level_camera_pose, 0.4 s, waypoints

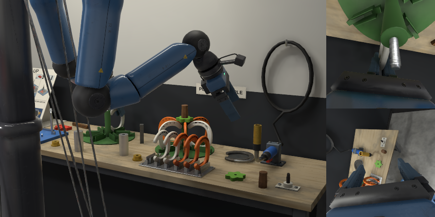R 202 274 1311, 51 83 24, -11 34 -94, 94. L -196 450 2036, 25 87 43, -86 0 51, 13. Base. Camera 544, 0 21 98, 100 1 0
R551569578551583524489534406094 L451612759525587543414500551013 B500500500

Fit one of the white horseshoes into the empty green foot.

L451613759525587543414499551027
